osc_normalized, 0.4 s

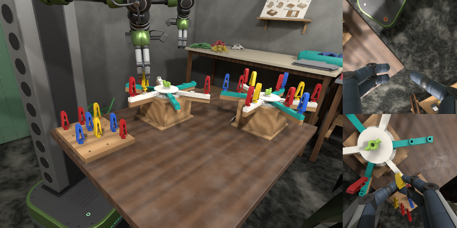R 378 -13 172, 11 -4 -99, 62 -78 10, 0, tips 0 -10 144, 12 12 147, -12 2 144. L 303 441 206, 0 0 -100, -47 88 0, 37, tips 0 28 130, 12 -27 131, -12 -26 131. Base. Camera 770 -590 354, -40 82 -42, 89 46 5

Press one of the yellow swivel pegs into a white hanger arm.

[-0.001, 0.001, -0.036, 0.000, 0.000, 0.000, 1.00, 0.000, 0.000, 0.000, 0.000, -0.010, -0.005, 0.000, 0.000, 0.000, -0.002, 0.000, 0.001, 0.000, 0.000, 0.000, 0.40, 0.000, 0.000, 0.000, 0.000, 0.000, 0.000, 0.000, 0.000, 0.000, 0.000, 0.000, 0.000]
